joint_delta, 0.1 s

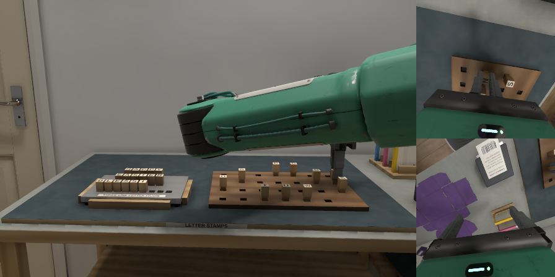R joints 106 8 -87 81 -75 97 -105, 574 64 246, 0 0 -100, 0 100 0, 110. L joints 57 65 -55 114 80 -99 148, 512 364 51, 0 -1 -100, -97 -24 0, 16. Torso joints 577. Base. Camera -357 418 320, 93 30 -22, 30 -95 -1

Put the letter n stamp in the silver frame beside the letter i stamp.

R500500500501500500500500 L522510518506527472498484 B500500500
